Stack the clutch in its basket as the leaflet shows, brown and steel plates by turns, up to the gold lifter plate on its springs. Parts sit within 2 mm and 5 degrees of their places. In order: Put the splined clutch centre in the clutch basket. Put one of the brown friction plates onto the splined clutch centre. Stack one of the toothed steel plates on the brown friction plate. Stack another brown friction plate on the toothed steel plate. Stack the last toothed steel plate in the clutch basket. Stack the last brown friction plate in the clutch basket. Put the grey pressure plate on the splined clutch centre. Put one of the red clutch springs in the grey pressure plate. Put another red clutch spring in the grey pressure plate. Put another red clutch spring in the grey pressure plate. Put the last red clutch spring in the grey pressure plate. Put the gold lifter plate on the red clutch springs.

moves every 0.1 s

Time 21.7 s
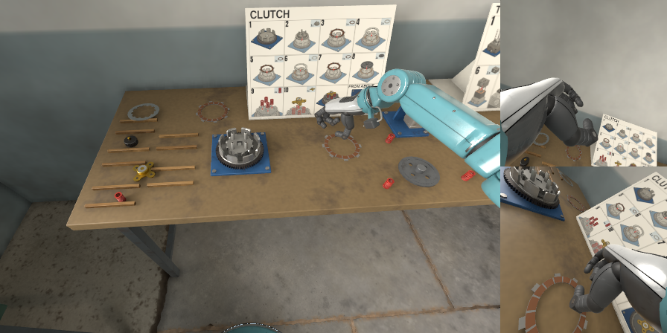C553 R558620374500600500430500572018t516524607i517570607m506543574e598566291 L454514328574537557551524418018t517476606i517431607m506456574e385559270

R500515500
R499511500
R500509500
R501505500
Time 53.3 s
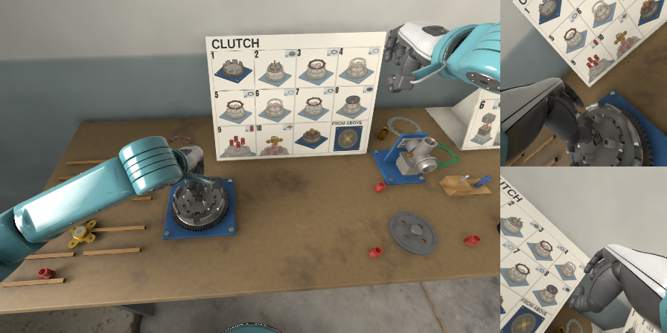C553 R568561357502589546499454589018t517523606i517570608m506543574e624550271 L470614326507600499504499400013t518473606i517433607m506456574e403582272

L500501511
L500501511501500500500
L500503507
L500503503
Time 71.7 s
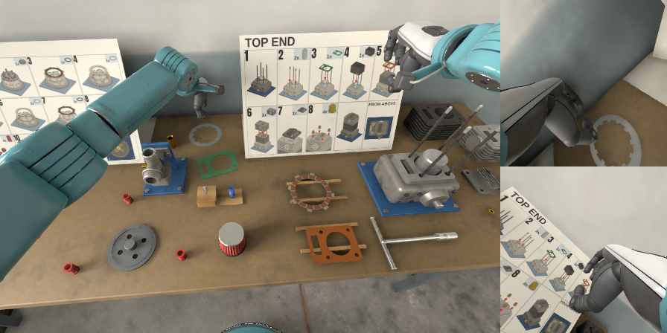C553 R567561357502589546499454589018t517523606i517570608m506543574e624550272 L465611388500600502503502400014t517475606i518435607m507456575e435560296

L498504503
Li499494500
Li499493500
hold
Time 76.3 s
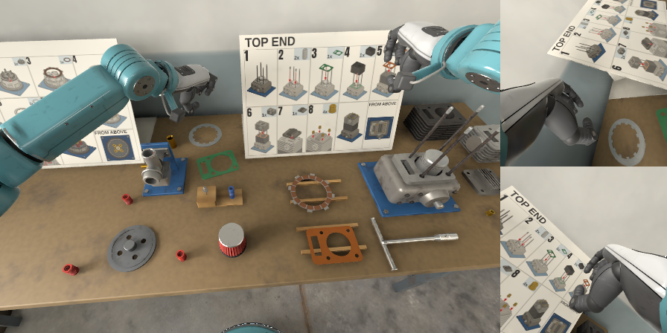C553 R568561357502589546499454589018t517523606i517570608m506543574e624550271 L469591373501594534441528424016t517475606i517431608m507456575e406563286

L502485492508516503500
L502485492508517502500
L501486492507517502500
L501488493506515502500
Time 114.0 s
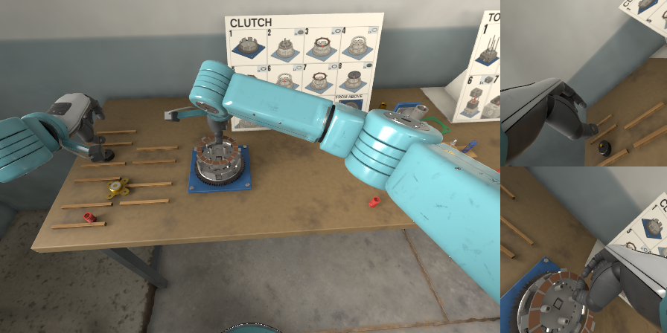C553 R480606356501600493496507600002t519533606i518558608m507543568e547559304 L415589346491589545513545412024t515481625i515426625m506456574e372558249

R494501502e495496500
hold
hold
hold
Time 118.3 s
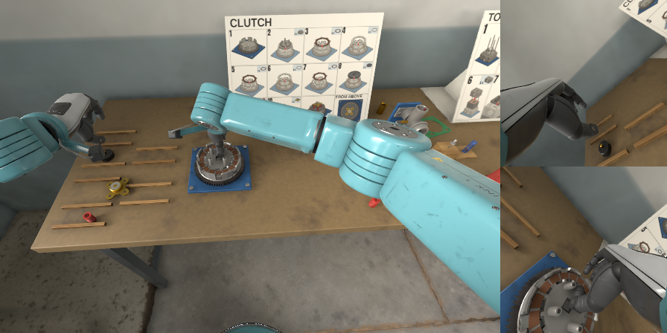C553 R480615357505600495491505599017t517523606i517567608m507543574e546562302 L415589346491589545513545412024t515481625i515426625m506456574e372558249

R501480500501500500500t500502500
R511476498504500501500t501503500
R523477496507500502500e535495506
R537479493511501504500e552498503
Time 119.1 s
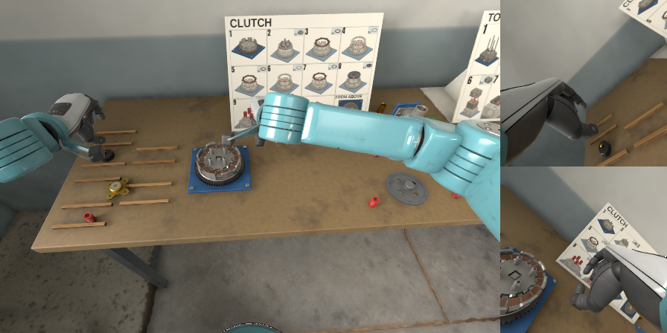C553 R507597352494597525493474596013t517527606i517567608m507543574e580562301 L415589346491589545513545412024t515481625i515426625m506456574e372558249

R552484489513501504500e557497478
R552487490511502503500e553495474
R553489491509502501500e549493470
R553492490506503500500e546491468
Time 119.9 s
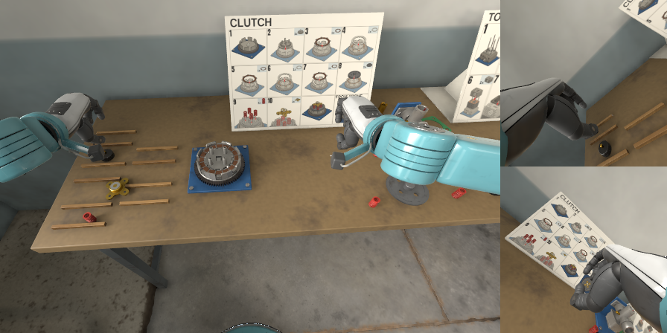C553 R552589345497590544500456590013t517527606i517567608m507543574e620554276 L415588346491589545513546412024t515481625i515426625m506456574e372558249

R550498492500504495500
R541500493500503496500
R529500495500502497500
R515499498
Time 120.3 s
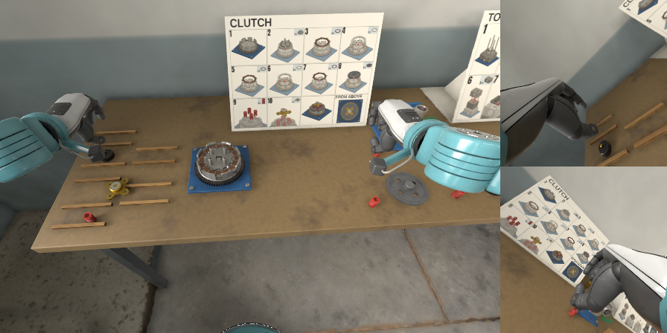C553 R567589342503590544501456590013t517527606i517567608m507543574e629548263 L415589346491589545513545412024t515481625i515426625m506456574e372558249

R505499500
hold
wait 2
Rt501497504i499504505
Rt501488514i498516515
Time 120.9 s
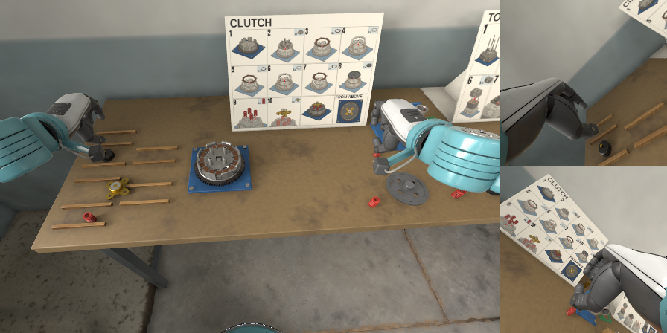C553 R568589342503590544501456590016t518525609i517569611m507543574e629547262 L415589346491589545513545412024t515481625i515426625m506456574e372558249

Rt500474517i498530516
Rt498467512i499533509
Rt499473504
Rt499485500
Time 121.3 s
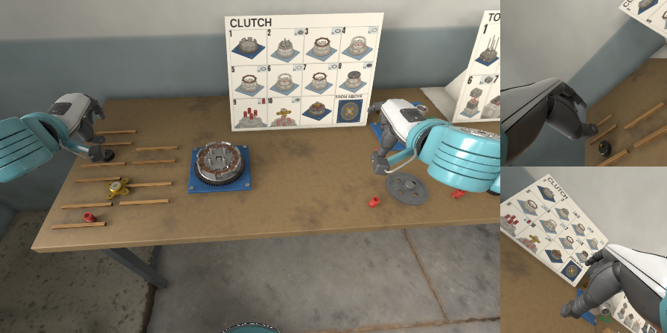C553 R568589342503590544501456590064t517494624i515603624m507543574e629547262 L415589346491589545513545412024t515481625i515426625m506456574e372558249

Rt498494499
Rt498497499i500501500
hold
Rt500499500 B500498500
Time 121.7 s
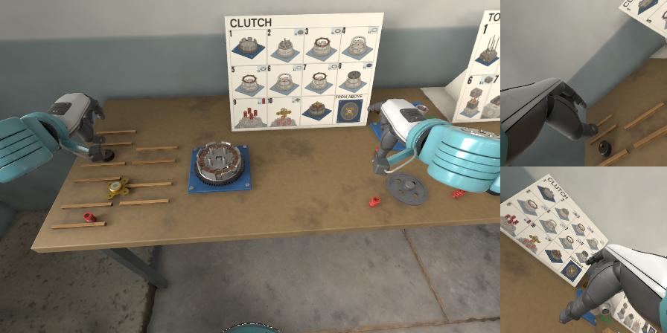C553 R568589342503590544501456590072t515488623i515606624m507543574e629547262 L415589346491589545513545412024t515481625i515426625m506456574e372558249

B498493500
B495484500
B492475500
B490466499
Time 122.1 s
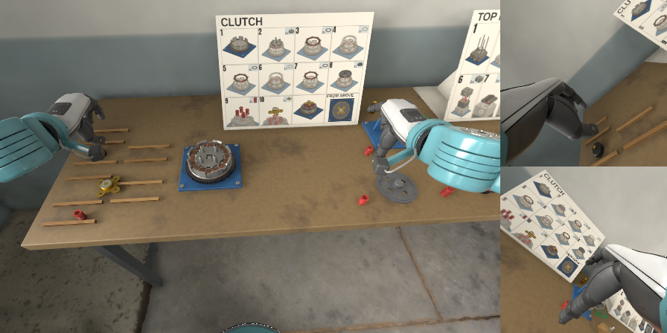C553 R568588342504590544501456590072t515488623i515606624m507543574e628547262 L415589346491589545513545412024t515481625i515426625m506456574e371558249

B488458499
B485451499
B483446500
R501500499 B482441499
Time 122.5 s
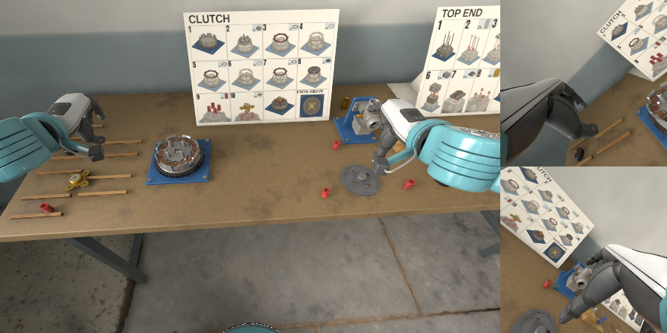C553 R568588342504590544501456590072t515488623i515606624m507543574e626547263 L415589346491589545513546412024t515481625i515426625m506456574e369558250

B481438499
B481436499
B481435499
B481435499
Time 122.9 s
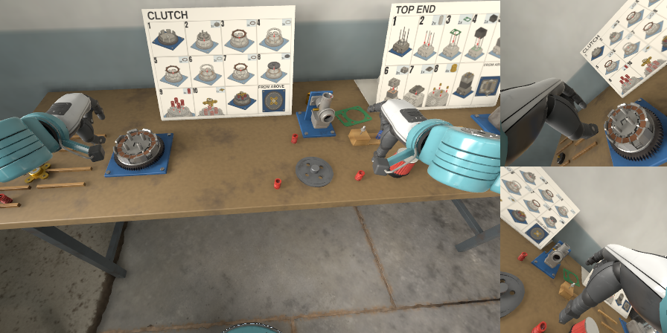C553 R568589342503590544501456590072t515488623i515606624m507543574e629547262 L415589346491589545513546412024t515481625i515426625m506456574e372558249

B481437500
B482440500
B483445499
B485450499
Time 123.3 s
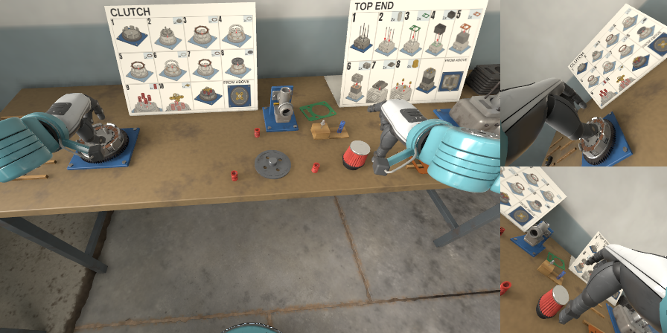C553 R568589342503590544501456590072t515488623i515606624m507543574e626547263 L415589346491589545513546412024t515481625i515426625m506456574e369558250

B487457499
B489465500
B491473500
B494481500
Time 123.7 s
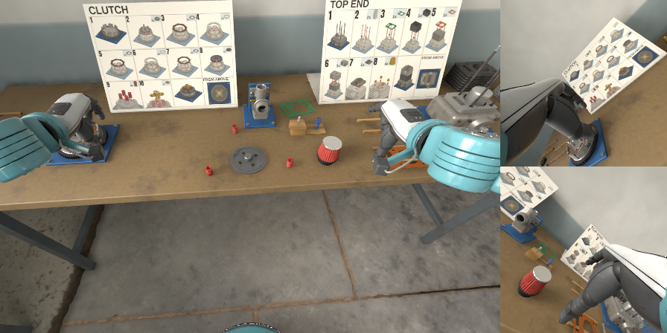C553 R568589342503590544501456590072t515488623i515606624m507543574e628547262 L415589346491589545513546412024t515481625i515426625m506456574e371558249

B497491500
hold
hold
hold
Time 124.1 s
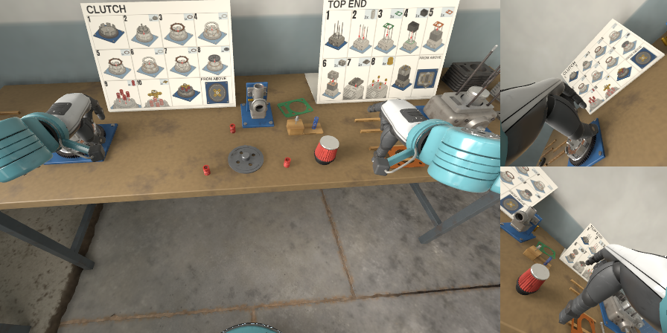C553 R568589342504590544501456590072t515488623i515606624m507543574e630547262 L415589346491589545513545412024t515481625i515426625m506456574e373558249

hold
hold
hold
Rt500503501i500497501 L514500501498502500500
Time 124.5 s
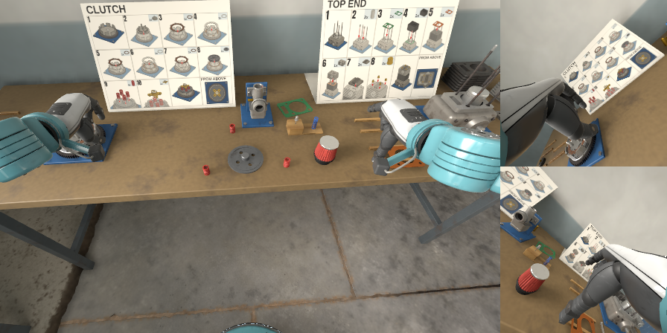C553 R568589342503590544501456590072t515488623i515606624m507543574e629547262 L416589346491589544513545412024t515481625i515426625m506456574e372558249

Rt500509502i500491502 L530500503495504500500
Rt500511501i500489501 L545501505492506499500
Rt500511501i500488501 L552501505491507499500
Rt499510500i500489500 L556502505491508499500e528509539
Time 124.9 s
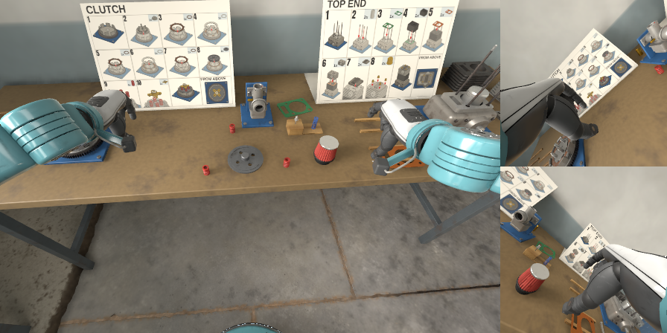C553 R568589342504590544501456590055t516499625i515594625m507543574e629547262 L432589348495593536506536407024t515481625i515426625m506456574e379563260

Rt499510500i500488500 L557504505490508499500e532506539
Rt500510500i500489500 L557506506490508500500e535506538
Rt500510500i500489500 L557509505491508500500e538506535
Rt500509500i500489500 L556512505491507500500e540505531
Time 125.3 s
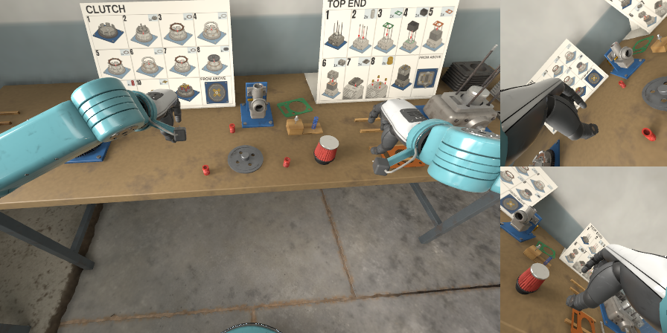C553 R568588342504590544501456590037t515510625i515580626m507543574e629547262 L456592349499597523495523403024t515481625i515426625m506456574e394565276

Rt500509500i500495500 L555515505491507500500
Rt500509500i500495500 L554517505491508500500
Rt501507499i501490498m500500499 L553520505491508500500
Rt500499500i500498500m500501500 L551520505492507501500
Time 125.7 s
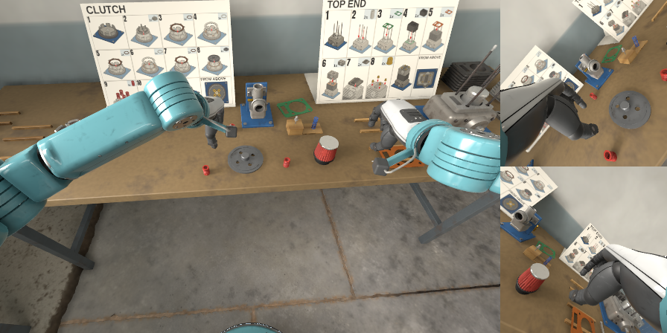C553 R568589342504590544501456590020t515521624i516569625m507543574e629547262 L482601351500600508483508402024t515481625i515426625m506456574e412568287

Rt500502500i500498500 L547518504493506501500
Rt500501500i500504501m500500501 L535513503495505500500e530498510
Rt500502500i500502500 L522509502496503500500
L511504502
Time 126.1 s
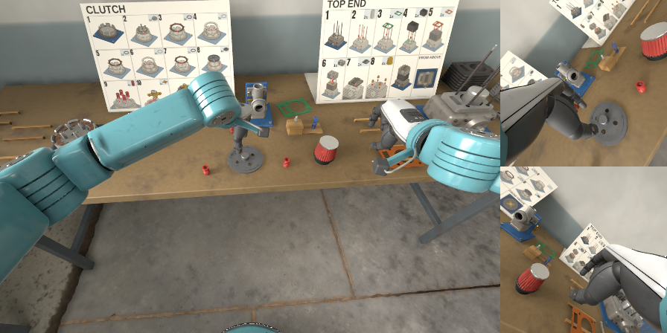C553 R568589342503590544501456590021t515521625i516572625m507544574e629547262 L494605352499600500478500403024t515481625i515426625m506456574e426567292

L506502501499501499500
L502501500
hold
L500500500
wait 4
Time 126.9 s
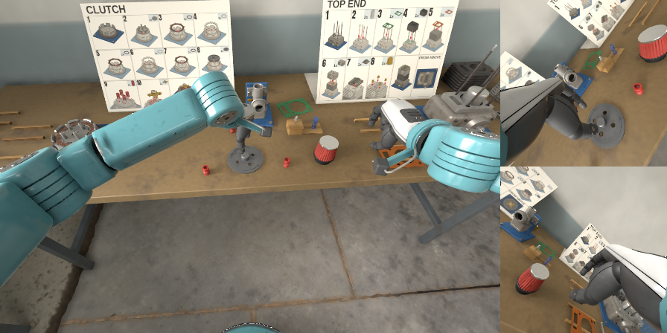C553 R568589342503590544501456590022t515521625i516572625m507543574e629547262 L496606353500600500477500403024t515481625i515426625m506456574e427567292

L500511500
L500523500501501501500
L500528500
L500525500
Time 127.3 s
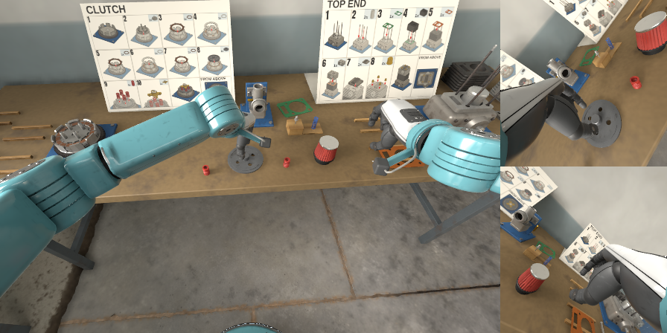C553 R568589342503590544501456590022t515521625i516572625m507543574e629547262 L496614353499600500476500403024t515481625i515426625m506456574e428571290

L500520500
L500514500
L500507500
hold
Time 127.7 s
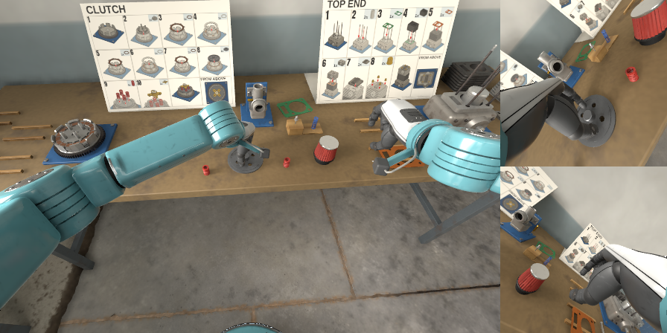C553 R568589342503590544501456590022t515521625i516572625m507543574e629547262 L496620353499600500476500403024t515481625i515426625m506456574e429573289

hold
Lt500494500i500505500
hold
Li500505500
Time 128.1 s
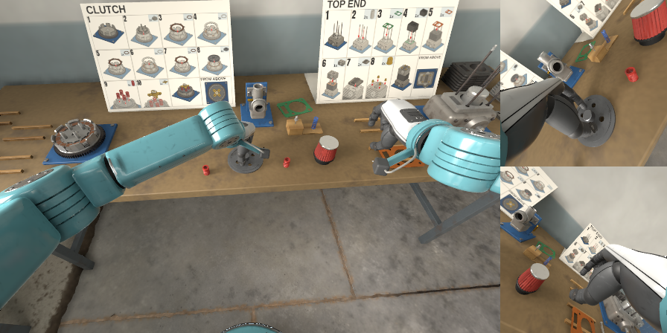C553 R568589342503590544501456590022t515521625i516572625m507543574e629547262 L496620353499600500476500403018t515477625i515429626m506456574e429573289

Lt500495500i500506500
Lt500495500
Li500506500
Lt500495500i500506500
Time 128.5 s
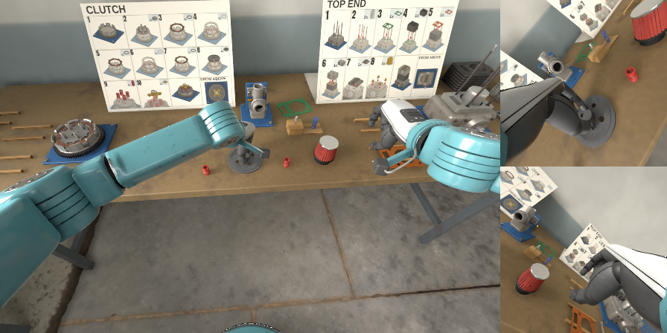C553 R568589342503590544501456590022t515521625i516572625m507543574e629547262 L496620353500600501476500403012t515472625i515433626m506456574e428573289

Lt500495500i500501500
Lt501495498i501506498m500500499
Lt501492497i501507497m500500497
Lt501490497i502511497
Lt500489497m500500497
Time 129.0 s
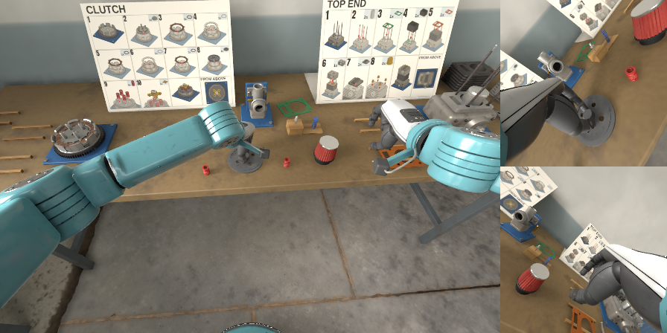C553 R568589342503590544501456590022t515521625i516572625m507543574e629547262 L496620353499600500476500403008t515470624i516437625m506456572e428573289

L500500500i502511497m500500497
Lt500493499i500507499m500500497
Lm500500497
L500495500m500500497
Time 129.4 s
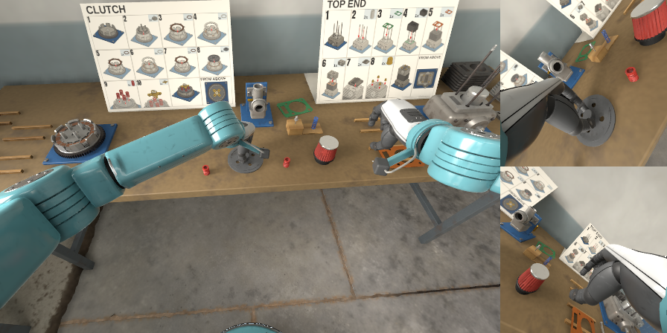C553 R568589342503590544501456590022t515521625i516572625m507543574e629547262 L496619353499600500476500403008t515470624i515437626m506456568e428573289

L500486500t501492498i501507498m500500497
L495476501m500500497
L487470502500499500500m500500497e487485505
L474469503500498500500t501491497i502509497
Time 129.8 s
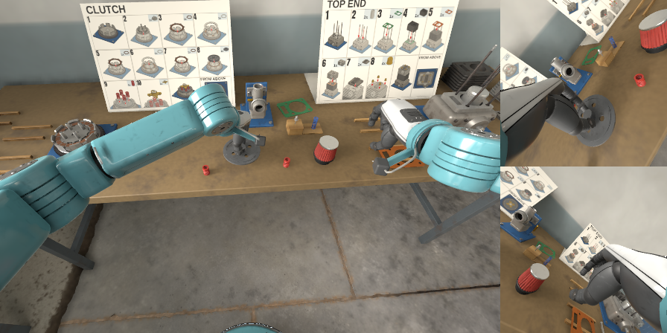C553 R568589342503590544501456590022t515521625i516572625m507543574e629547262 L494611353499600501476501403008t515470624i515437626m507456565e426570290

L461472505499497500500t501490497i502510497m500499498
L453476506499496500500t501488496i502512496
L450476507500496500500t501486496i502513496
L450477507500496500500t501485496i502514495m500500499
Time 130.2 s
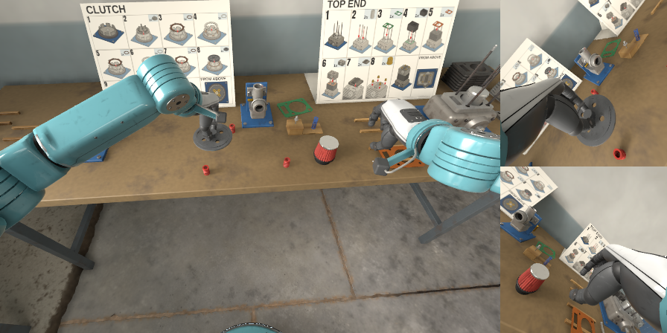C553 R568589342503590544501456590022t515521625i516572625m507543574e629547262 L473599355500600501482501402008t515469624i516438625m507455563e412565288

L450477506500497500500i502515495e468485491
L449479506500497500500e469485489
L448481507500496500500t502485495e472487488
L448485507499496501500e475489487
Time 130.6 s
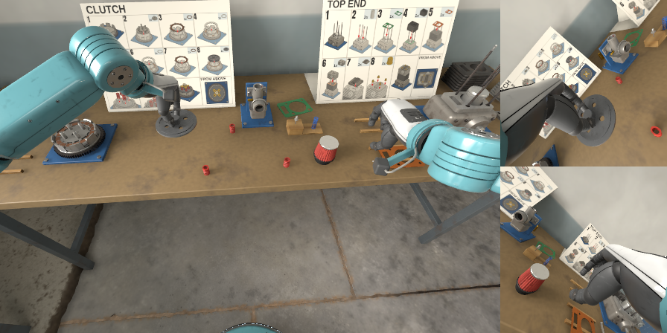C553 R568589342503590544501456590022t515521625i516572625m507543574e629547262 L451590358500600501487500401007t515469624i515438625m507455563e399559283

L447489507500496501500e476490486
L446493507500496500500
L445497506500496500500
L445502507500496500500
